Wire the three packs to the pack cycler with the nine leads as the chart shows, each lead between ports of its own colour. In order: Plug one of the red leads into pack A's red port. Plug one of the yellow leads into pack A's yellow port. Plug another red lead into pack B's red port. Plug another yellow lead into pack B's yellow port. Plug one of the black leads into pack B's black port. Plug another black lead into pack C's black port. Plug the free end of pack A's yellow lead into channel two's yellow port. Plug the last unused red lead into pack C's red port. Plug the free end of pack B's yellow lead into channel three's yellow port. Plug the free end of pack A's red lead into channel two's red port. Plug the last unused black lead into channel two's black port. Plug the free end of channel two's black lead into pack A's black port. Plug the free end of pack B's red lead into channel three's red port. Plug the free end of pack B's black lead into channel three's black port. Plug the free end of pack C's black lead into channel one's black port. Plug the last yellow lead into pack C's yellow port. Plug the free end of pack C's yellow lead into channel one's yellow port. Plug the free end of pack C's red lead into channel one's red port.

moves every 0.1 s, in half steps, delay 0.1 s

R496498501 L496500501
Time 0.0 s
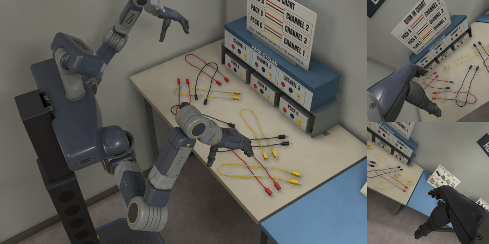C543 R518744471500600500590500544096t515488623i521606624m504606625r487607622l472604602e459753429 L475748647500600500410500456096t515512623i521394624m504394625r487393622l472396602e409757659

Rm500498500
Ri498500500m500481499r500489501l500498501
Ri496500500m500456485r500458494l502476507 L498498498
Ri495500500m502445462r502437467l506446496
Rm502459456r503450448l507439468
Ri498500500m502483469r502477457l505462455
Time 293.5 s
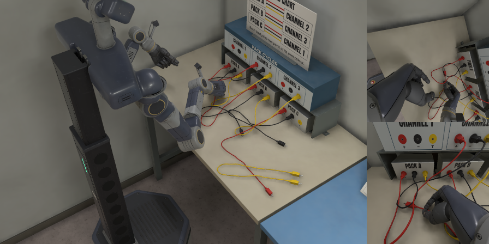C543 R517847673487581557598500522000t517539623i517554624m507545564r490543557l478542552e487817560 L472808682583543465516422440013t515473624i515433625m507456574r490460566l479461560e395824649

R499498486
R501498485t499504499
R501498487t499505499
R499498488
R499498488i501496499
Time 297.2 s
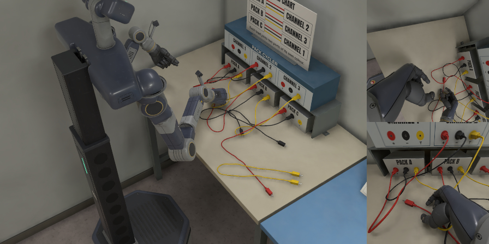C543 R518848662487581557598500522014t515526624i515567625m506543572r490541564l478540558e479821551 L472808682583543465516422440013t515473624i515433625m507456574r490460566l479461560e395824649

R497474503500502500500m500500502r500499501
R494472508m500501502r500499501l500499501
R489476517500502500500
R487478524
R487484524
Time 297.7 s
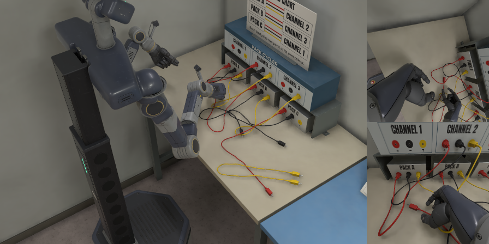C543 R517842665488581558598500521014t515526624i515567625m507544574r490540566l478539559e482820553 L472808682583543465516422440013t515473624i515433625m507456574r490460566l479461560e395824649

R489490517500502500500
R494494508
hold
hold
hold
hold
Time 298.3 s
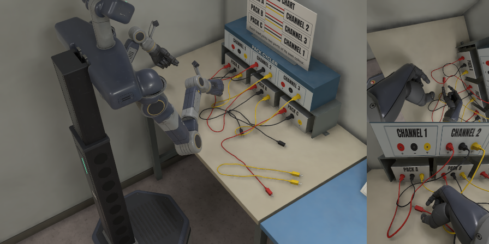C543 R515840668488581558598500520014t515526624i515567625m507544574r490540566l478539559e485818557 L472808682583543465516422440013t515473624i515433625m507456574r490460566l479461560e395824649

R502506508500502500500
R502514518500506500500
R502520526500508500500
R503524530500510500500
R501526522
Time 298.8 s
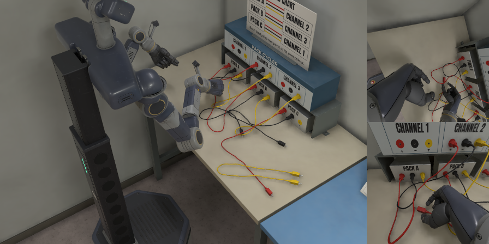C543 R516844673491581558599500515014t515526624i515567625m507544574r490540566l478539559e486817561 L472808682583543465516422440013t515473624i515433625m507456574r490460566l479461560e395824649

R499524515
R497520507
R497514503
R498508500
hold
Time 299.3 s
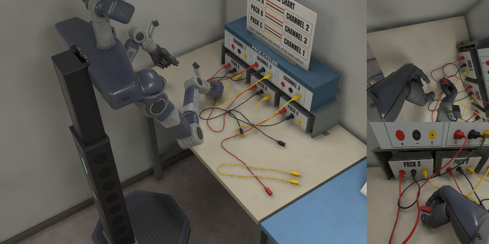C543 R516849676492581558599500514013t515527624i515567625m507544574r490540566l478539559e487816565 L471808681583543465516422440013t515473624i515433625m507456574r490460566l479461560e395824649

hold
Rt500504500i500496500
R500502498
Rt499505500i500495500
Rt499504500i500495500
Rt499504500i500495500
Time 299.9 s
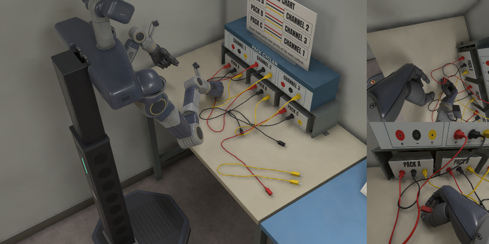C543 R516850677492581558599500514008t516530624i515563625m507544575r490540566l478539559e487816565 L472808682583543465516422440013t515473624i515433625m507456574r490460566l479461560e395824649

R498500498t499505500i501495500
R498492498t499505500i501494500
R499480496t500504498i501495498
R499460488500502502500t501513495i502486494m500500497r500500498l501500498e509496496
R499444478501506504500t502515494i502486494r500500497e508498492
